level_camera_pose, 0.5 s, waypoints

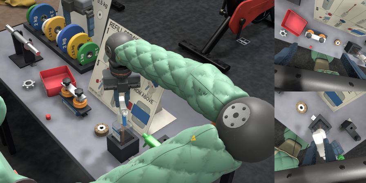R -41 794 903, 0 100 0, 99 0 13, 19. L -196 668 1157, 0 100 0, 74 0 -67, 110. Camera 1028, 1 64 77, 100 -1 0
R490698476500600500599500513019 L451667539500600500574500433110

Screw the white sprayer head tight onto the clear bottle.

R490698475500600500593500536000
